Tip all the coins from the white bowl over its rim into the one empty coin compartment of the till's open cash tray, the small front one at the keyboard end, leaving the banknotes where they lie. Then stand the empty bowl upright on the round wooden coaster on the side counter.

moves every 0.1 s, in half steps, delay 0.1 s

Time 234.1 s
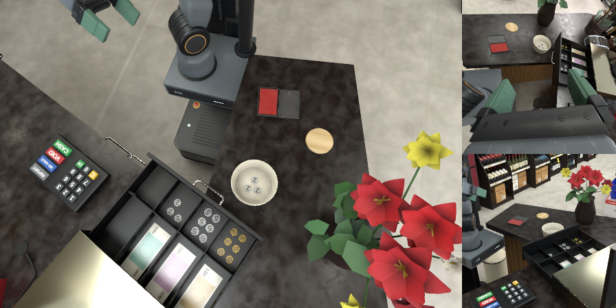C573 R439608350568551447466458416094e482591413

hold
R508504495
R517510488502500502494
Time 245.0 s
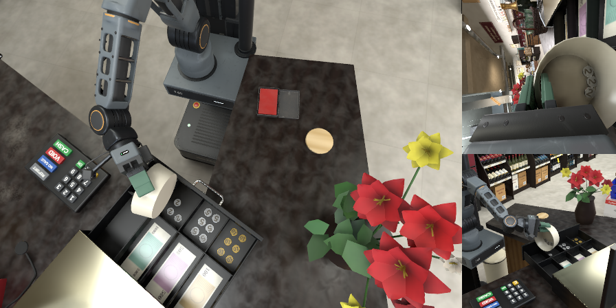C573 R449645264548520414480597511011e452593377

R481504508492498483500
R481502508492498483500
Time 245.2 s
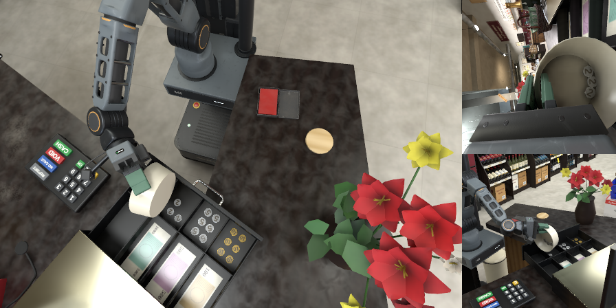C573 R447645265550514414486599508011e451594376

R481500508492498483500
R481500510492498483500
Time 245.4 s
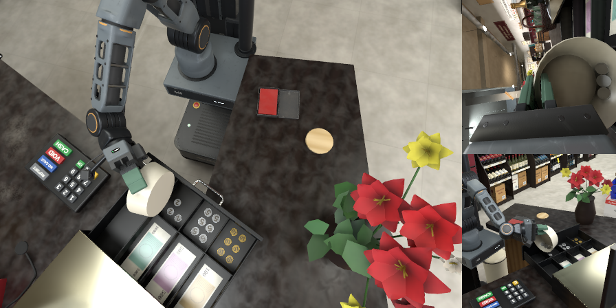C573 R445645266551508415493600505011e449595374

R479500510492500483500
R479500508492500483500
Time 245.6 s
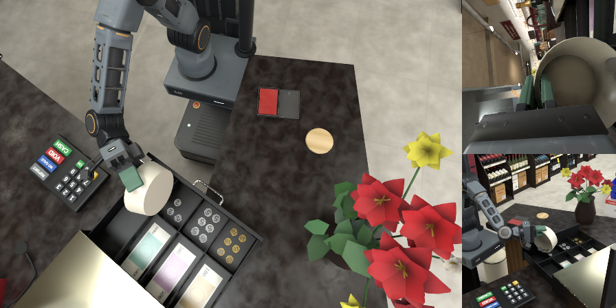C573 R443645267552502415500600502011e448596373

R481500508492500483500
R484500505495500486500
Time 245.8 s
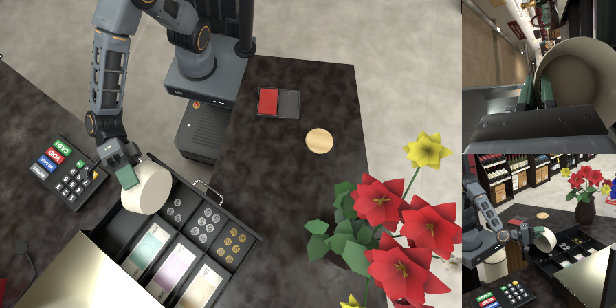C573 R441646268552496415506600499011e446596372

R490500505497500490500
R494500503497500494500
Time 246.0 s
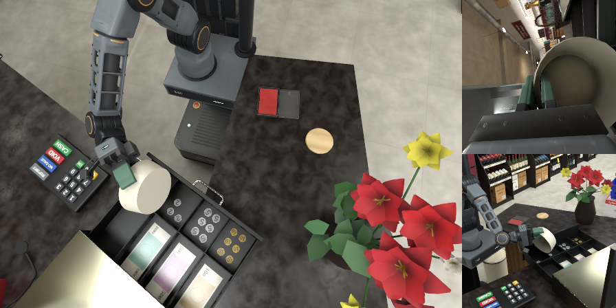C573 R439646269551493415511599498011e445597371

hold
hold
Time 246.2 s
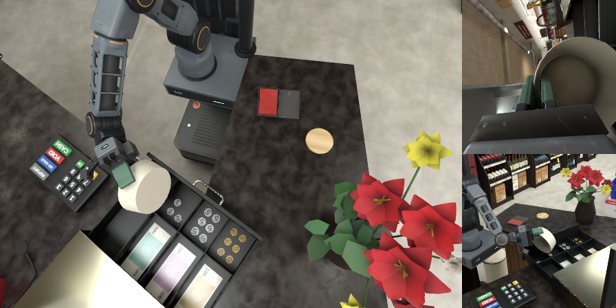C573 R439646269551491415512599497011e444598371

hold
R506492499498502504500
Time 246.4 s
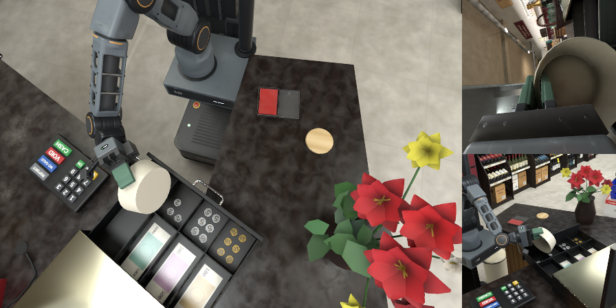C573 R439646269551491415512599497011e444598371

R510486499497506510500
R518476500496508518500
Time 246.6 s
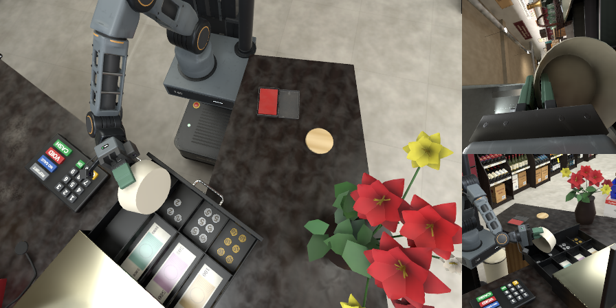C573 R439645269550492414510599496011e445597371

R524468500496512524500
R532464499495512531500
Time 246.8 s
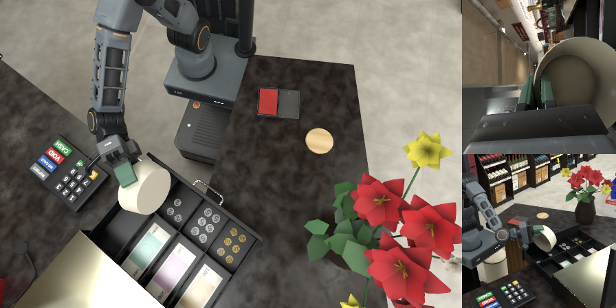C573 R442642268548495412501600495011e447596374

R540464498495512533500
R546466498495510533500
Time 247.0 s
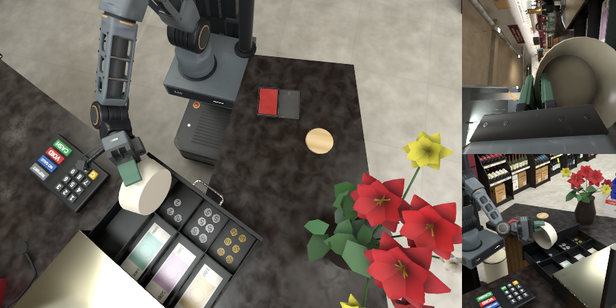C573 R445638268544499410488599493011e451593378

R552470499495508535500
R560474499497506534500
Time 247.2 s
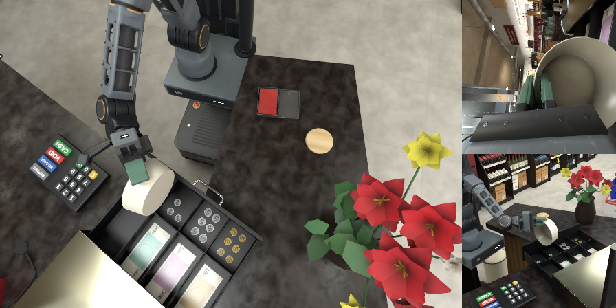C573 R451635268541503409475596492011e454591382

R566478498499506534500
R570486500499504534500
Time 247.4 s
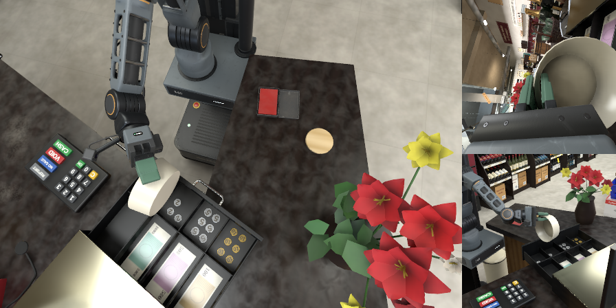C573 R458632268538508408462592492011e457590386

R574494501501500536500
R577500503503498536500
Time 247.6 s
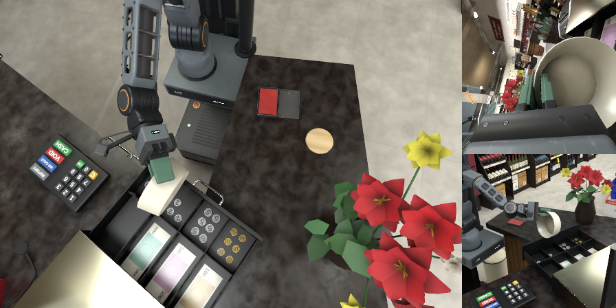C573 R466631268535513407449586493011e460589390

R579504505503496536500
R581510507505496534500
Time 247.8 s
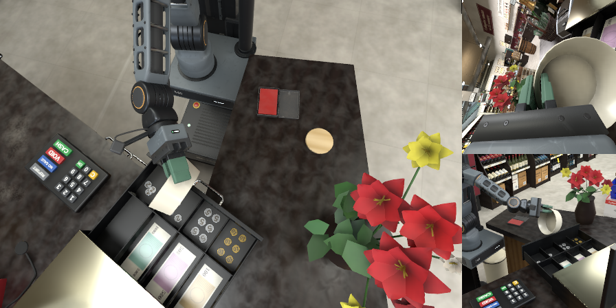C573 R474632268534520408437578494011e461589392

R581514509505494534500
R581520511507492534500
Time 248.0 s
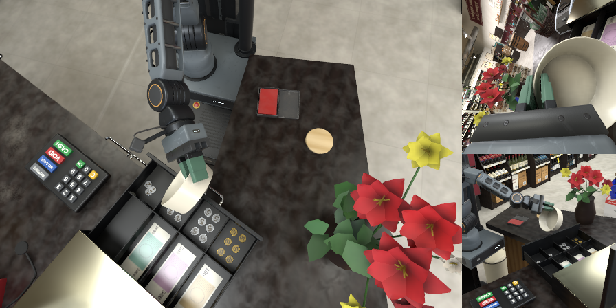C573 R484633269532526409428569494011e462589393

R579524513509492533500
R580526517509490533500
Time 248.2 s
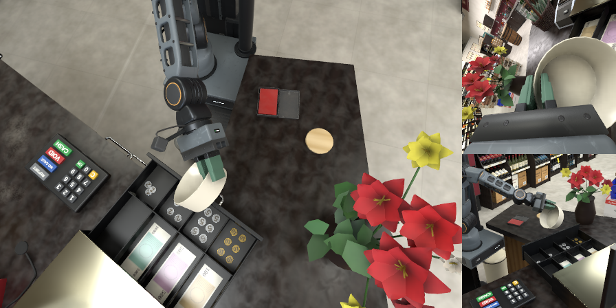C573 R493636270531533411419559494011e464589393

R580528521509488533500
R578532523509486533500
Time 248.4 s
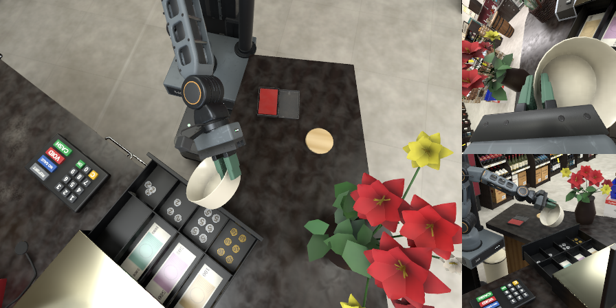C573 R501639272530541414413548492011e465589393

R579536525509486533500
R579536529509484531500
